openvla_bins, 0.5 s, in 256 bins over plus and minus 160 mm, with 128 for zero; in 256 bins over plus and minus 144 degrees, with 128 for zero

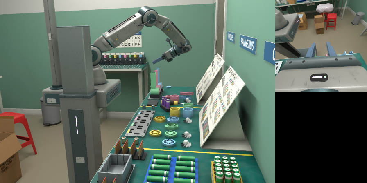R 115 -200 1771, -86 42 30, 21 -24 95, 38. Base. Camera 1285, -4 -97 -24

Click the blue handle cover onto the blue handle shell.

128 128 128 128 128 128 88 202 128 129
